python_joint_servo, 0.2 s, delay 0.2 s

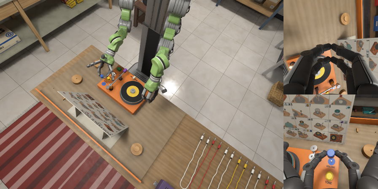R joints -28 4 6 109 142 77 -94, 604 9 197, 81 14 -56, 17 -99 0, 126, tips 18 -98 131, 18 104 128, -18 17 149, -18 -17 150. L joints 21 -6 71 62 135 128 -76, 570 381 273, 40 14 -91, 91 -20 37, 0, tips 19 7 146, 18 -6 146, -18 -6 146, -18 7 146. Torso joints 827. Base. Camera 935 514 1114, -39 -19 -90, -61 79 10
right.servo_j([-0.490, 0.061, 0.109, 1.899, 2.480, 1.339, -1.638])
right.gripper.move(0.126)
right.move_thumb(0.018, -0.098, 0.131)
right.move_index(0.018, 0.104, 0.128)
right.move_middle(-0.018, 0.017, 0.149)
right.move_ring(-0.018, -0.017, 0.150)
left.servo_j([0.361, -0.108, 1.242, 1.083, 2.356, 2.229, -1.330])
left.gripper.move(0.000)
left.move_thumb(0.019, 0.007, 0.146)
left.move_index(0.018, -0.006, 0.146)
left.move_middle(-0.018, -0.006, 0.146)
left.move_ring(-0.018, 0.007, 0.146)
torso.move(0.827)
base.move(0.000, 0.000, 0.000)

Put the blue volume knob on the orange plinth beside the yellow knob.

right.servo_j([-0.493, 0.053, 0.036, 1.804, 2.516, 1.135, -1.507])
right.move_index(0.018, 0.104, 0.127)
right.move_middle(-0.018, 0.007, 0.147)
right.move_ring(-0.018, -0.007, 0.147)
left.move_thumb(0.019, 0.005, 0.145)
left.move_index(0.018, -0.003, 0.145)
left.move_middle(-0.018, -0.003, 0.144)
left.move_ring(-0.018, 0.003, 0.144)
